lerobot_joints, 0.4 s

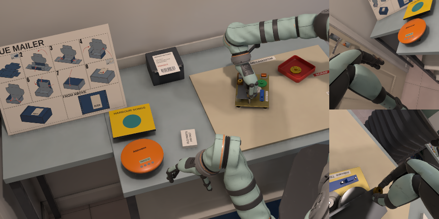R joints 34 64 -41 77 143 -116 -81, 374 -384 68, 0 1 -100, -65 76 0, 5, tips 13 26 104, 13 51 106, 5 37 62. L joints 19 -5 -19 131 43 -146 74, 392 103 193, 0 0 -100, -100 0 0, 81, tips 13 10 103, 18 -89 104, 3 -89 105. Torso joints 330. Base. Camera 83 775 1222, 33 -62 -71, -92 -40 -8
{"right_j1.pos": 33.5, "right_j2.pos": 64.0, "right_j3.pos": -41.3, "right_j4.pos": 76.7, "right_j5.pos": 143.2, "right_j6.pos": -115.6, "right_j7.pos": -81.3, "right_grip.pos": 6, "right_thumb_x.pos": 12.7, "right_thumb_y.pos": 26.2, "right_thumb_z.pos": 104.4, "right_index_x.pos": 13.2, "right_index_y.pos": 51.0, "right_index_z.pos": 105.5, "right_middle_x.pos": 5.1, "right_middle_y.pos": 36.9, "right_middle_z.pos": 62.1, "left_j1.pos": 18.5, "left_j2.pos": -5.3, "left_j3.pos": -19.2, "left_j4.pos": 131.1, "left_j5.pos": 43.1, "left_j6.pos": -146.1, "left_j7.pos": 73.8, "left_grip.pos": 100, "left_thumb_x.pos": 12.8, "left_thumb_y.pos": 10.3, "left_thumb_z.pos": 103.3, "left_index_x.pos": 17.8, "left_index_y.pos": -89.0, "left_index_z.pos": 104.3, "left_middle_x.pos": 3.4, "left_middle_y.pos": -89.5, "left_middle_z.pos": 105.3, "t1.pos": 329.9, "forward.pos": 0.0, "left.pos": 0.0, "turn_left.pos": 0.0}

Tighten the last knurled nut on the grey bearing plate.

{"right_j1.pos": 18.1, "right_j2.pos": 71.1, "right_j3.pos": -30.9, "right_j4.pos": 87.5, "right_j5.pos": 134.5, "right_j6.pos": -81.6, "right_j7.pos": -64.7, "right_grip.pos": 0, "right_thumb_x.pos": 13.7, "right_thumb_y.pos": 38.2, "right_thumb_z.pos": 100.4, "right_index_x.pos": 15.2, "right_index_y.pos": 41.0, "right_index_z.pos": 101.5, "right_middle_x.pos": 5.2, "right_middle_y.pos": 37.0, "right_middle_z.pos": 57.0, "left_j1.pos": 18.5, "left_j2.pos": -5.3, "left_j3.pos": -19.2, "left_j4.pos": 131.1, "left_j5.pos": 43.1, "left_j6.pos": -146.1, "left_j7.pos": 73.8, "left_grip.pos": 100, "left_thumb_x.pos": 12.8, "left_thumb_y.pos": 10.3, "left_thumb_z.pos": 103.3, "left_index_x.pos": 17.8, "left_index_y.pos": -89.0, "left_index_z.pos": 104.3, "left_middle_x.pos": 3.4, "left_middle_y.pos": -89.5, "left_middle_z.pos": 105.3, "t1.pos": 329.9, "forward.pos": 0.1, "left.pos": 0.0, "turn_left.pos": 0.0}
